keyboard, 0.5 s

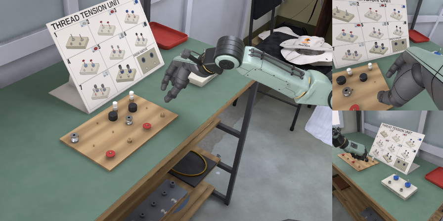R 36 623 947, -47 88 -9, -20 -1 98, 25, tips 20 26 149, 20 86 150, 8 53 89, -13 49 80. Camera 721, 3 59 81, 100 -6 0

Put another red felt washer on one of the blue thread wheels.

> a26 f36 s60 q5
